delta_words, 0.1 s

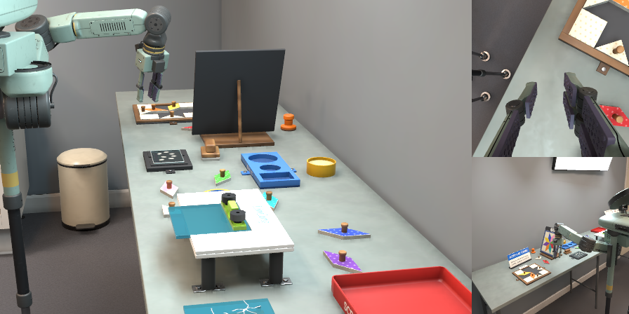R -269 470 2120, -19 95 26, 79 -1 62, 34. Base. Camera 589, 0 30 95, 100 -1 0

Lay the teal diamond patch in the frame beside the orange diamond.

R right 18 down 3 near 53 tipnear 2 cw 3 tipright 1
